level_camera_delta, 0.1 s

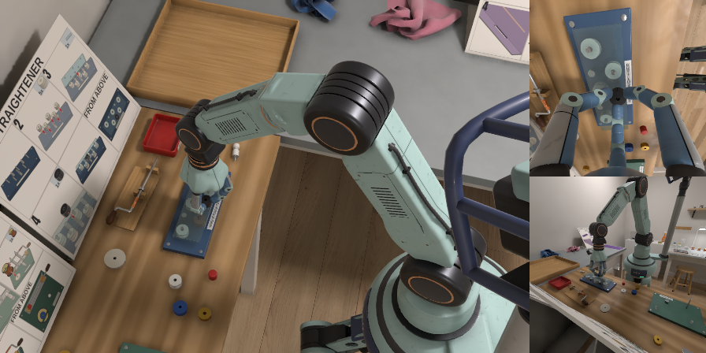R -73 1185 731, -1 100 1, 66 1 -75, 19, tips 0 -17 146, 15 9 146, -15 8 146. Base. Camera 1242, 4 83 56, 100 -4 0

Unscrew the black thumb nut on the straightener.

R501500500500501500499t500499500i501500500m499501500
